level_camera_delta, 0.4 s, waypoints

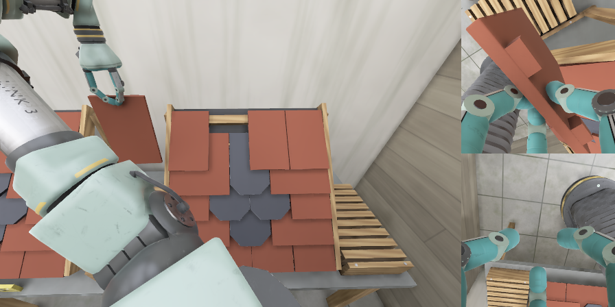R 510 264 -339, 0 100 0, -93 0 36, 41, tips 0 -29 147, 25 14 147, -25 14 147. L -354 184 502, 0 100 -5, -2 5 100, 5, tips 0 16 146, 5 -6 143, -6 -5 145. Base. Head 56 38. Camera 1548, 0 62 79, 100 0 0

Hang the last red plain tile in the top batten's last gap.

R500500499500500500499i500500500m499500500 L614459511496500500517t501471481i478516479m521524478 B500500500 E499500
